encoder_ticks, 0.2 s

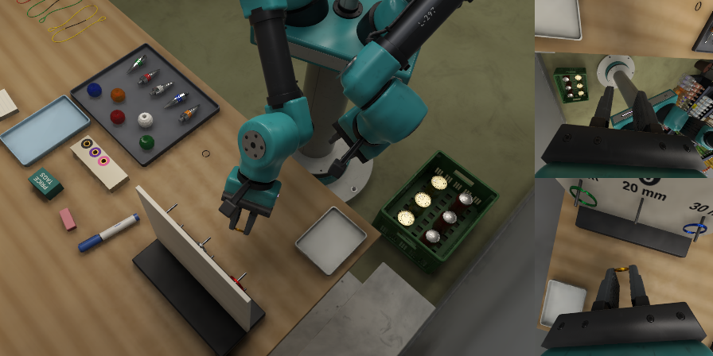R joints -24 53 86 -61 35 64, 783 15 114, 50 -4 -86, 5 -100 7, 19. L joints -14 29 101 2 58 -10, 568 144 165, -14 -33 -93, -39 -85 36, 32. Camera 1118 165 972, -45 -15 -88, -38 92 4
1774,2646,3031,1353,2449,2781,19,1890,2383,3192,2065,2709,1933,32

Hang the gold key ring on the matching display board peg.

1780,2667,3023,1243,2478,2950,0,1852,2346,3279,1938,2652,2045,32
